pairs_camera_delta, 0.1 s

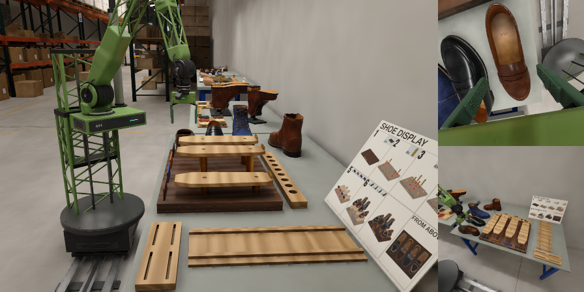R -167 -120 1560, -1 96 29, -100 0 -6, 100. Base. Camera 467, 1 -96 -29

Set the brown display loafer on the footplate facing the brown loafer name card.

position x=+0 y=+4 z=+5 rotation rx=+0.0 ry=+1.5 rz=+0.4
